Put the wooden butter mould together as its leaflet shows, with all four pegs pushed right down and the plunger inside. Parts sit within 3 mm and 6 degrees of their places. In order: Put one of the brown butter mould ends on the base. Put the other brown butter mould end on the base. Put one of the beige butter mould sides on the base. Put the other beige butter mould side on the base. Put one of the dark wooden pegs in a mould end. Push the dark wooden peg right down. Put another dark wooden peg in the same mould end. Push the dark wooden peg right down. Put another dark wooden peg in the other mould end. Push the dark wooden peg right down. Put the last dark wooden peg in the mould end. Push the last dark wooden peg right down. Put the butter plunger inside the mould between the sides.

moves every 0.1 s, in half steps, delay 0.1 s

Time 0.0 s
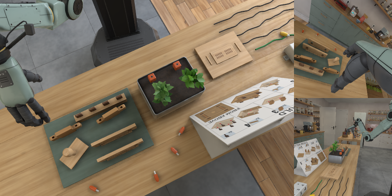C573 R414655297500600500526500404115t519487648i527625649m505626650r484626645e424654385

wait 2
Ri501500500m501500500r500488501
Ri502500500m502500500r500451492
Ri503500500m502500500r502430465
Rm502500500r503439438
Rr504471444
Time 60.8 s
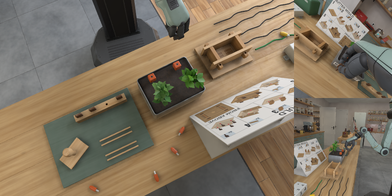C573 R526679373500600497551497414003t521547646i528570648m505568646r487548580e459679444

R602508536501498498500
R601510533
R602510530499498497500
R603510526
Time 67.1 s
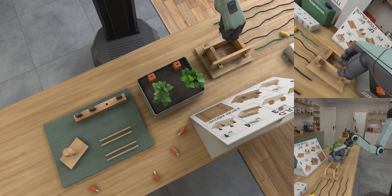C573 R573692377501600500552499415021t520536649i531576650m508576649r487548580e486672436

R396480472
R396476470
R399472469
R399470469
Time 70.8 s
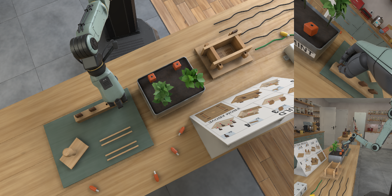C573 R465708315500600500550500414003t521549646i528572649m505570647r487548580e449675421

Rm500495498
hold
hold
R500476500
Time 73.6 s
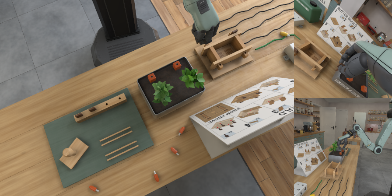C573 R548674364500600498554498416003t521549646i528572649m505569647r487548580e477674430

R604522505499498497500
R604524503
R604524503
R602526502497500497500
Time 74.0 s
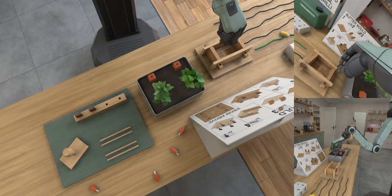C573 R572679365500600498554498416003t521549646i528572649m505569647r487548580e489669428

R601530502
R594532502
R585534503
R565534502
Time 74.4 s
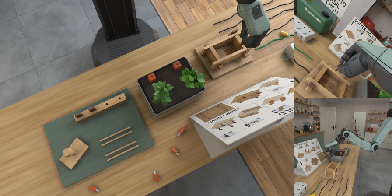C573 R594686365500600497554497416003t521549646i528572649m505569647r487548580e501662427

R540532499
R520520498
hold
hold
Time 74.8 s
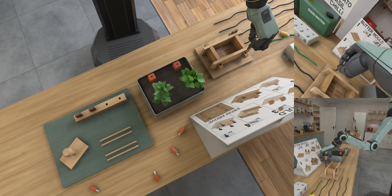C573 R602691366501600496554497416003t521549646i528572649m505569647r487548580e507658426

hold
hold
hold
R498502499
R499502497
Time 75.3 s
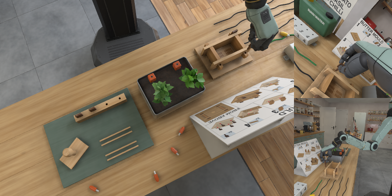C573 R602691365501600496554496416003t521549646i528572649m505569647r487548580e506659426

hold
hold
hold
R497506501497498495500
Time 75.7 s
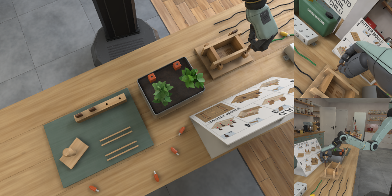C573 R601691365501600496554496416003t521549646i528572649m505569647r487548580e506659426

R497514503496496492500
R497522501
R500524500
R500524500
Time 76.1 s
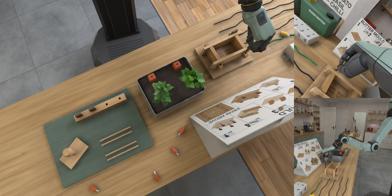C573 R601695365505600495556493417003t521549646i528572649m505569647r487548580e503661427

R500520500
R500518500
R500520500
R500524500
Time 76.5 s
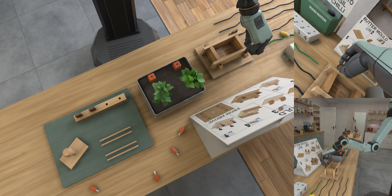C573 R601700365504600495556493417003t521549646i528572649m505569647r487548580e502661428

R500526500
R500516500
hold
hold
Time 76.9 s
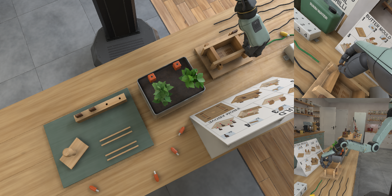C573 R601704365505600495556493417003t521549646i528572649m505569647r487548580e502662428

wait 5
Rt500505498i500497499m500498499
Rt500501500i500499500m500499500
Rt500499500i500501500m500501500
Ri500501500
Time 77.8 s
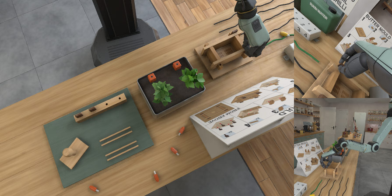C573 R601704365505600495556493417004t521548646i528572649m505569647r487548580e502662428

Rt500499500i500501500m500501500
Ri500501500m500502500
Rt500497500i500503500m500503500
hold
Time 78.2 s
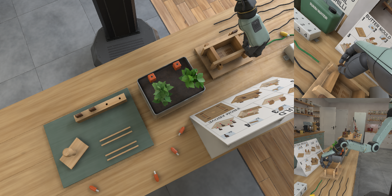C573 R601704365505600495556493417007t521546646i528574649m505571647r487548580e502662428

Rt500494501i500503500m501503501
Rt499492502i501502501m502503502
R499492502t499492502i502501501m502504502
R499480502t499492502
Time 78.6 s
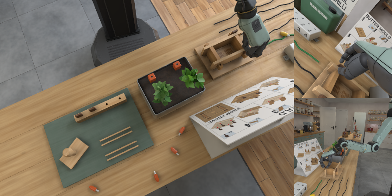C573 R601704365505600495556493417015t521542647i529577649m506575648r487548580e502662428

R503474497t499496501i501500500m501502501
R508474490503500503500
R511482480507500504500m501501500
R518492472506500506500i500501500
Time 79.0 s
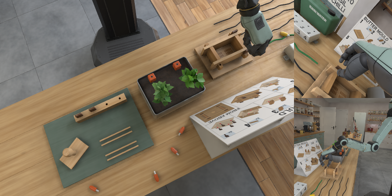C573 R602699364504600496556494417024t520534649i530578650m507578650r487548580e504660427

R514504475506500506500
R509512486t500499500
R502514494
R500510500
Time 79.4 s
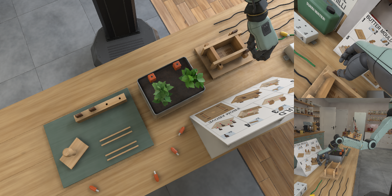C573 R605700360500600500556500417025t519534649i530579650m508578650r487548580e509655422

R500506500
R500504500
hold
hold
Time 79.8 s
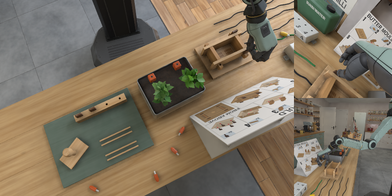C573 R605701360500600500556500417026t519533649i530579650m508578650r487548580e509655422

R491476501t500501500
R478452503t501505499i500498500m500499500r500500499
R452442505t501509498i500496499m500497499r500500496
R425448509t500501500i501500500m501500500r500500501
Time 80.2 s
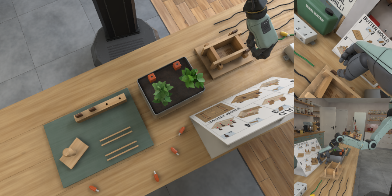C573 R601694360501600500556499417023t520536648i530578650m508578649r487548579e508656423

R408458510t500499500i501500500r500500501
R399466511501502503500t500501500i500499500m500499500r500500501
R395474512t500497500i500501500m500501500r500500501
R394478509t500501500i499499500m499499500r500500499
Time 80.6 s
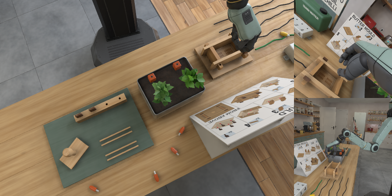C573 R581685363501600499555499417019t520538648i531576650m508577649r487548579e496665426

R392480508t499497501i500500501m500500501r500500501
R391480506501502503500
R390480501
R391482500
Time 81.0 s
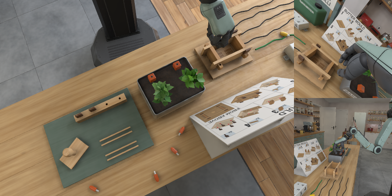C573 R557680365501600499554499416022t519536649i531576650m508577650r487548580e482672430

R392484496
R391484491
R392484483501502503500
R394486477
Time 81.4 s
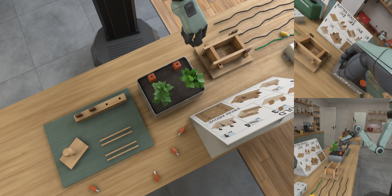C573 R533676363501600499554499416022t519535649i531576650m508577650r487548580e470676433

R396488470
R397492460
R403496449
R408502442
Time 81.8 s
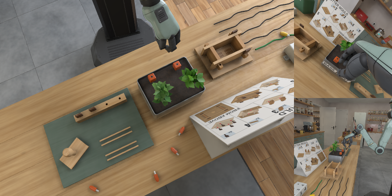C573 R511674356501600500554499416022t519535649i531576650m508577650r487548580e462677433

R411508439501502503500
R411514437
R413518438
R413522438498502499500
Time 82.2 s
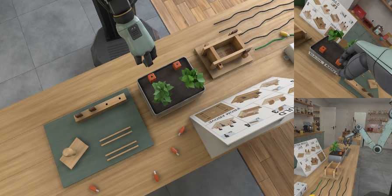C573 R490677343500600501553501415022t519535649i531576650m508577650r487548580e457676428

R416524436
R418528437499502502500
R420532438
R420534438
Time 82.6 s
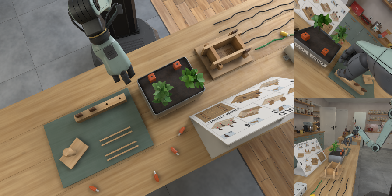C573 R472682329500600501553500415022t519535649i531576650m508577650r487548580e451675422

R420534438497502501500
R420536436
R424538437
R427540440499502502500
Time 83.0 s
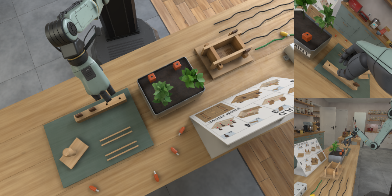C573 R453690315501600501552500415022t519535649i531576650m508577650r487548580e445672415

R433542446
R442542453497502501500
R460544468
R482544485
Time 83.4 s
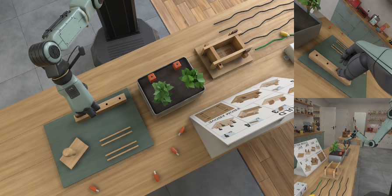C573 R439700303500600501551500414022t519535649i531576650m508577650r487548580e439668407

R497540495
R503534499
R502520501
hold
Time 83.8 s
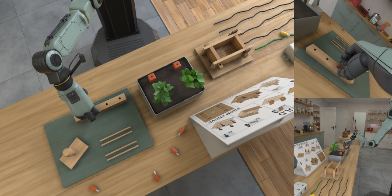C573 R438708302500600500551500414022t519535649i531576650m508577650r487548580e438668407

hold
hold
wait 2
Rt500504500i498498500m499498500
Rt502511497i498495499m499495498
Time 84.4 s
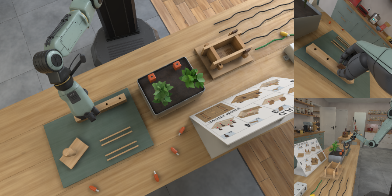C573 R438708302500600500551500414022t519535649i531576650m508577650r487548580e438668407

Rt502511497m499495498
Rt502511497i499495499m499495498
Rt501509497i499495498m499495498
Rt501509497i499495498m499495498
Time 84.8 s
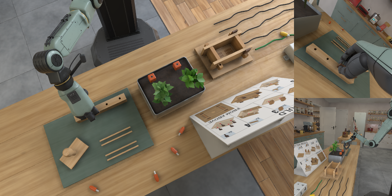C573 R438708302500600500551500414005t521547646i529571650m507571648r487548580e438668407

Rt501510496
Rm499495498
hold
Ri499494498
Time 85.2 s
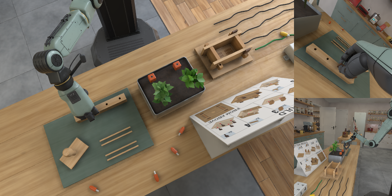C573 R438708302500600500551500414003t521548645i528572649m506570648r487548580e438668407

hold
hold
R500478500
R500456500
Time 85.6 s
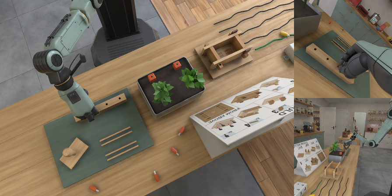C573 R438708302500600500551500414003t521548645i528572649m505570648r487548580e438668407

R501446503
R508446509
R525450527
R544456546
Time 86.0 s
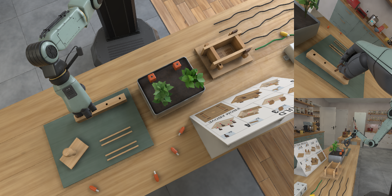C573 R439696304500600499551499414003t521549645i528572649m505570648r487548580e438667406

R557468563500498500500
R567480573
R569486578501498498500
R569488578
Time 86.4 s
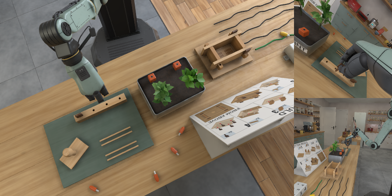C573 R452689318500600498552499414003t521549645i528572649m505569648r487548580e443672415

R570488576503498499500
R572488574503496499500
R573488573
R572488574501498498500
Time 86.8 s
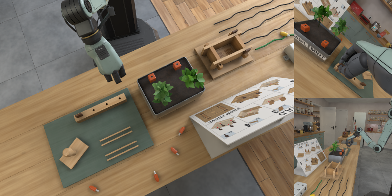C573 R468686334500600498553499415003t521549645i528572649m505569648r487548580e449677428

R573486573
R575486571501500498500
R579488568
R580490562501500498500
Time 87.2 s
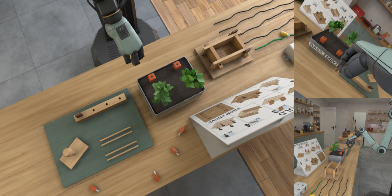C573 R485683350500600498553498415003t521549645i528572649m505569648r487548580e452679440

R585492554
R590496547
R594502540501500498500
R598504535
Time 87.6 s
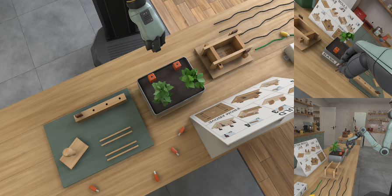C573 R504682362501600498553498415003t521549645i528572649m505569648r487548580e454680445

R599506531
R599506526499498497500
R599508524
R600510523
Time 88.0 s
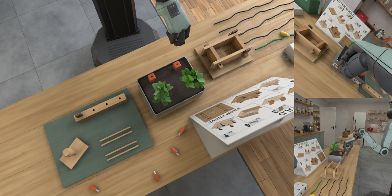C573 R526683368501600497553497415003t521549645i528572649m505569648r487548580e459679444

R601510519499498497500
R600512516
R594514516
R584518513
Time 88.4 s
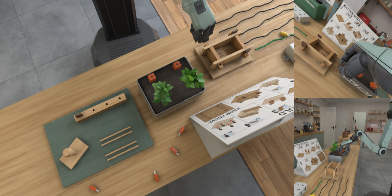C573 R549686372501600496554496416003t521549645i528572649m505569648r487548580e468677440

R564522511499498497500
R542524506
R518516502
R503504499
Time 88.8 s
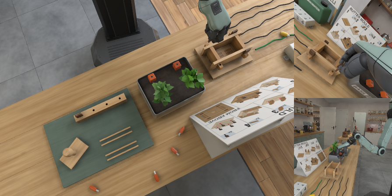C573 R562691375501600496554496416003t521549645i528572649m505569648r487548580e475675438

R498500499
hold
hold
R500504500497500497500
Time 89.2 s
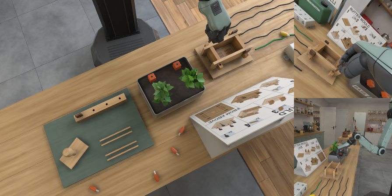C573 R562691374502600496554495416003t521549645i528572649m505569648r487548580e475676438

R497508501496500494500
R497512501496500494500
R498516499
R500522500499500497500
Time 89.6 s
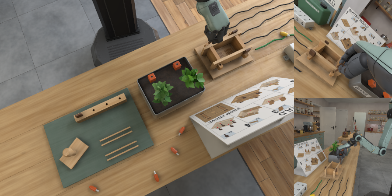C573 R562693374505600493554491416003t521549645i528572649m505569648r487548580e472677440

R500524500
R500520500
R500516500
R500518500
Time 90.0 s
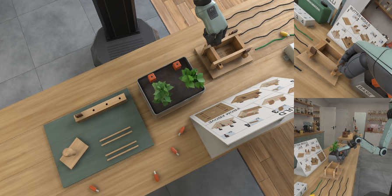C573 R562698374506600493554491416003t521549645i528572649m505569648r487548580e470677442

R499522502
R500524500
R498524499
R498514499
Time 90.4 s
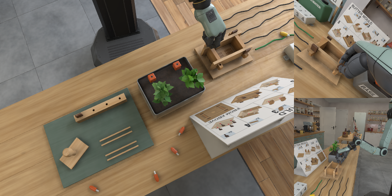C573 R562703374506600493554491416003t521549645i528572649m505569648r487548580e469678442

hold
hold
Rt501506498i500495499m500497499
Rt500502499i500498499m500499499
Rt500499500i500501500m500501500
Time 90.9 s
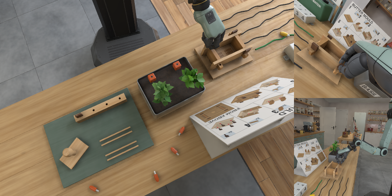C573 R562704374506600493554491416003t521548645i528572650m505570648r487548580e468678443

hold
Rt500499500i500501500m500501500
Ri500501500m500501500
Rt500497500i500503500m500503500
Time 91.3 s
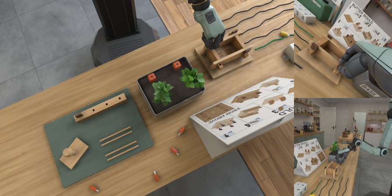C573 R562704374506600493554491416006t521547646i528573649m505571648r487548580e468678443

Rt500497500
Rt500495501m500503501
Rt499493502i502502500m502503501
R500498500t499492502m502504501
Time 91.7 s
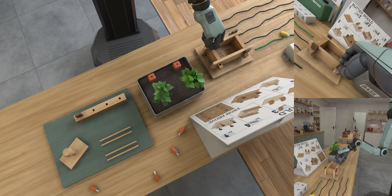C573 R562704374506600493554491416013t521543646i528576649m505574648r487548580e468678443

R500488500t499493502i502502500m502503501
R500476500m501502501
R504472493501500503500t499497501m501501501
R509478486504500506500i501500500
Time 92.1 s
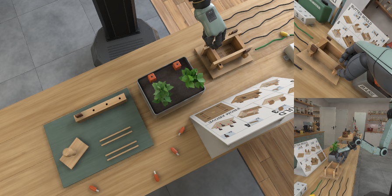C573 R562700374506600493554491416024t520535648i530578649m507578650r487548580e469678442

R514488475508500507500
R518498470510500508500
R513508479508500507500
R505514491
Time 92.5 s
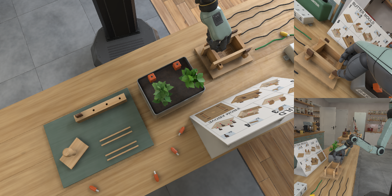C573 R565698369501600499554499416025t519534649i531578649m508578650r487548580e476675437

R501512498
R498508499
R500504500
hold
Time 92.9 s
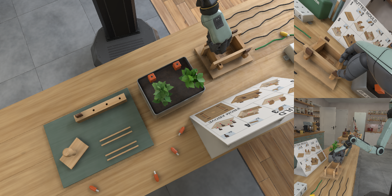C573 R565701369500600500554500416025t519534649i531578649m508578650r487548580e478674435

hold
hold
R492478499t500502500m500499500
R477450499
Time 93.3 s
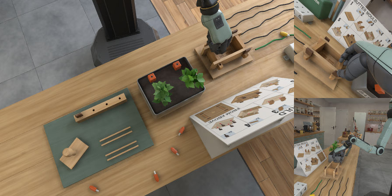C573 R565700369500600500554500416025t519533649i531578649m508578650r487548580e478674435

R449438500t501506499i500498500m500497499r500500498
R422444501t501510497i499496499m500495498r500500496
R405454500502502501500t500499500i500499500m501500500r500500501
R397464500t500496501m500501501r500500502
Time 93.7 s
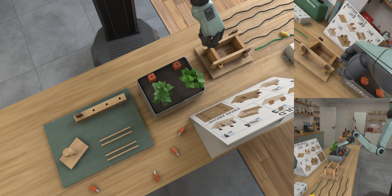C573 R552688369501600499554499416015t520541647i530576649m508574649r487548577e474675436

R394472496
R395476493t500498501
R395480486
R393484479
